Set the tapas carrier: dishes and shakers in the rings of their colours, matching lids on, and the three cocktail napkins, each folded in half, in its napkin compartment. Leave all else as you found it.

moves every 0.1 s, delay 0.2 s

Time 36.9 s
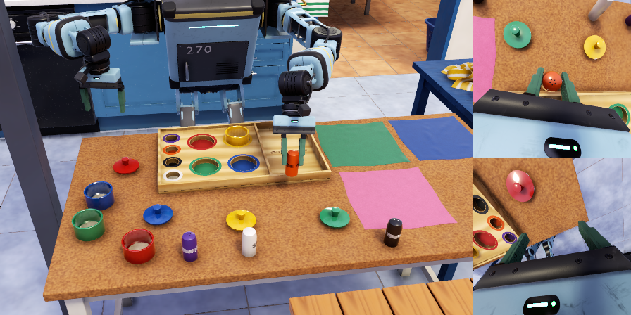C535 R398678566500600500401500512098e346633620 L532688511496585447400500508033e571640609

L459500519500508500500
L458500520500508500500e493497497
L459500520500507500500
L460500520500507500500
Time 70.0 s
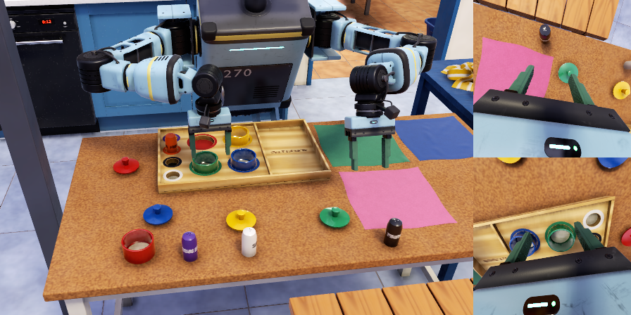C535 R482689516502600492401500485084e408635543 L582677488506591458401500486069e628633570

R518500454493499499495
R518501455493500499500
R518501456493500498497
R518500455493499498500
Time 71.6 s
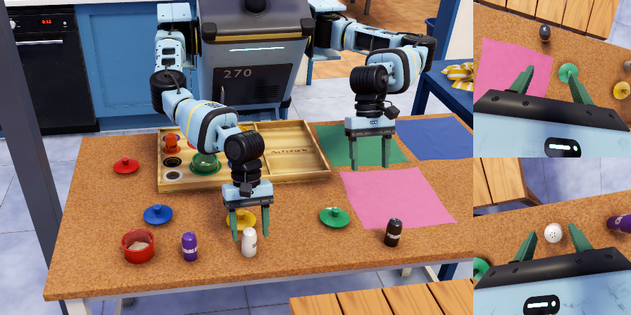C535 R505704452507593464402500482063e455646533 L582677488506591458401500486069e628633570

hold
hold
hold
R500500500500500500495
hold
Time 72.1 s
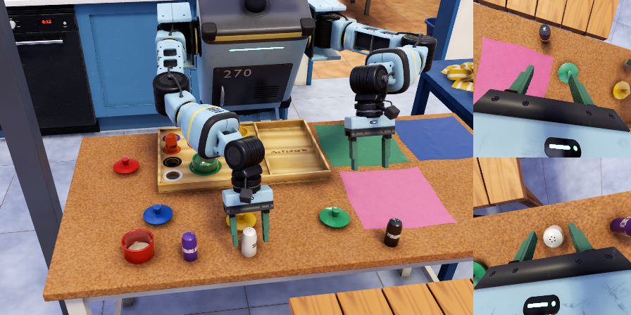C535 R505705451507593463402500482063e456647533 L582677488506591458401500486069e628633570

R500500500500500500495
R500500500500500500495
hold
R500500500500500500495
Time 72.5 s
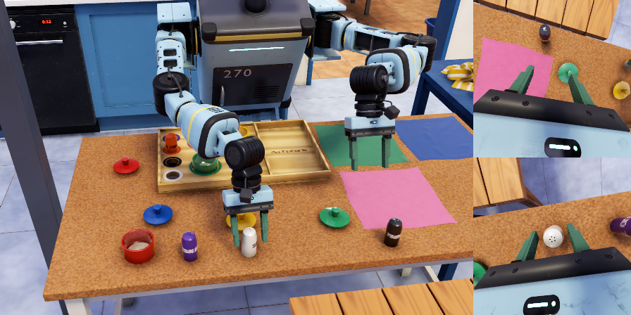C535 R505705451507593463402500482053e456647533 L582677488506591458401500486069e628633570

hold
R500500500500500500495
hold
R500500500500500500495
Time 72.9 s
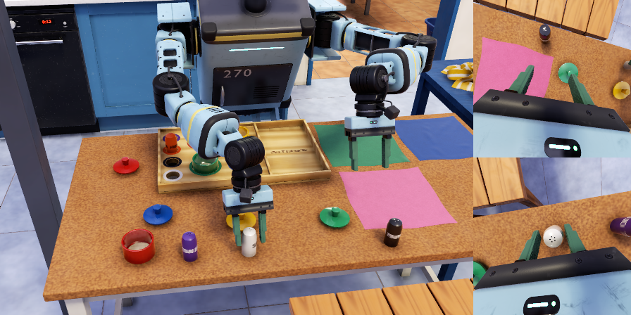C535 R505705451507593463402500482043e456647533 L582677488506591458401500486069e628633570

hold
R500500500500500500495
hold
R500500500500500500495
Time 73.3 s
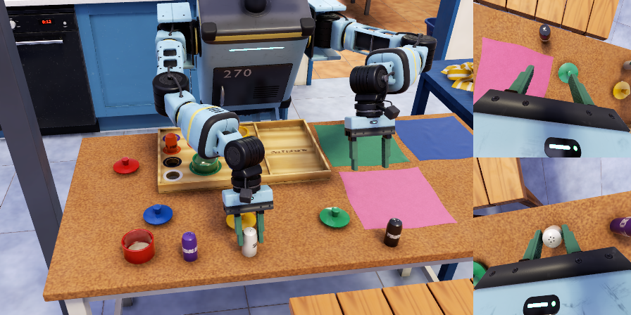C535 R505705451506593463402500482035e456647533 L582677488506591458401500486069e628633570

hold
R500500500500500500495
R500500500500500500504
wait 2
R500496500
R500492500
R500484500
R499477501
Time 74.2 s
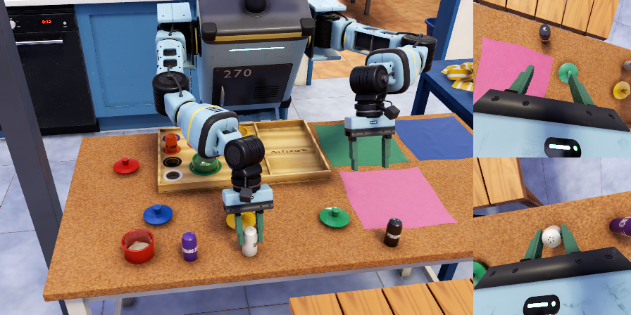C535 R505703451507593463402500482035e456646533 L582677488506591458401500486069e628633570

R496469506
R492466511500499500500
R484474520500497500500
R478485528501495500500
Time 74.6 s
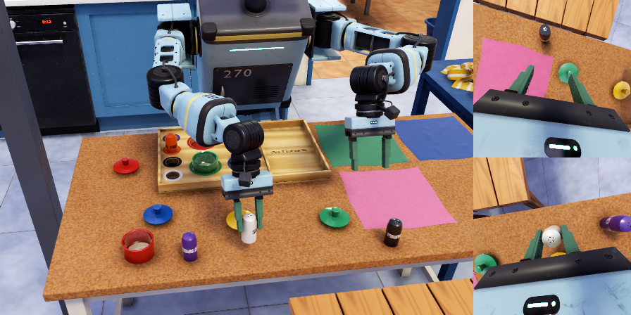C535 R503689455507593463402500480035e450639532 L582677488506591458401500486069e628633570

R475494533501495500500
R475499534501495500500
R475501534501495500500e455497512
R474501534501496500500
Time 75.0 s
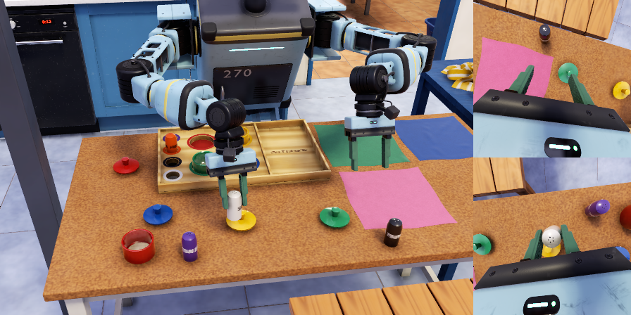C535 R493687467509593464403500474035e429637535 L582677488506591458401500486069e628633570

R474501534501496500500
R474501534500495500500
R475501534500495500500
R475501534501495500500
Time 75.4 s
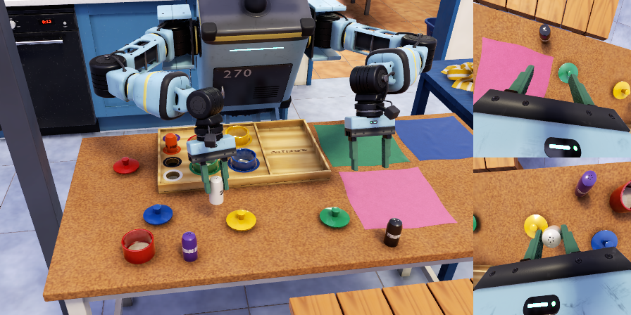C535 R482687482512593464405500467035e411637541 L582677488506591458401500486069e628633570

R475501533501496500500
R475501533501496500500
R475501534501495500500
R474501534500495500500
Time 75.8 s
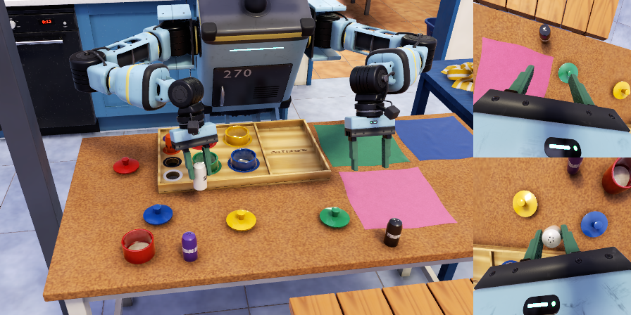C535 R472687497515593465408500461035e396637551 L582677488506591458401500486069e628633570

R475501533500495500500e471498530
R475502533501495500500
R475503533501495500500
R477507531501495500500
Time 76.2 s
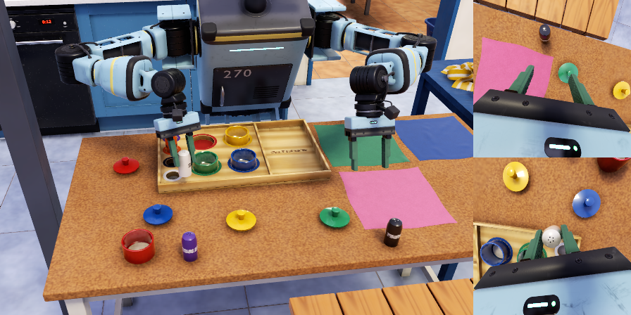C535 R459688514518593467411500453035e383637565 L582677488506591458401500486069e628633570

R483513523
R490518513
R496516505
R499510501
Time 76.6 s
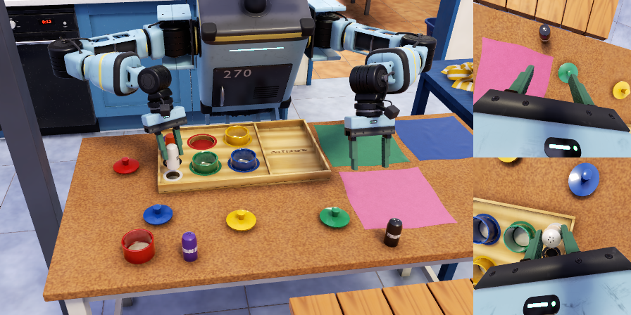C535 R453694523519593468413500450035e376640576 L582677488506591458401500486069e628633570

hold
R500501500
R500500500
hold
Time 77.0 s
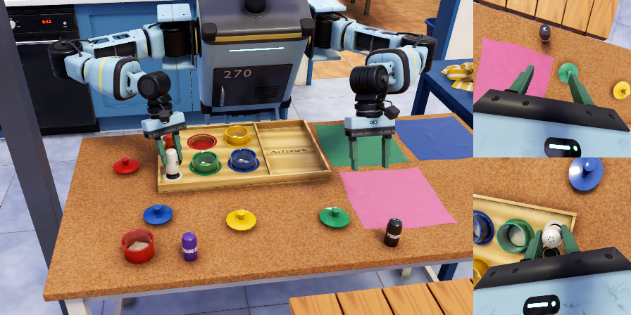C535 R453695523519593468413500451035e375640576 L582677488506591458401500486069e628633570

hold
R500500500
R500502500
R500503499
R500504499
R500504500
R500503500
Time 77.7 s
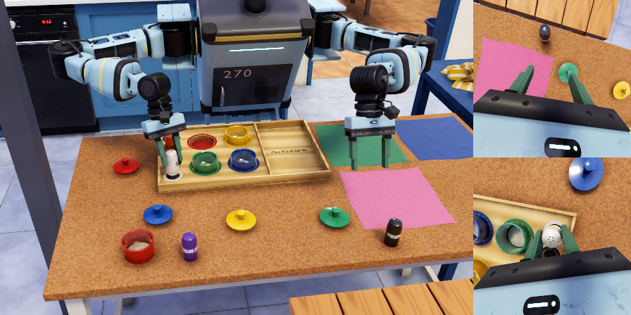C535 R453697522519593468413500450035e376641576 L582677488506591458401500486069e628633570

R500503500
R500504500
R500504500
R500504500
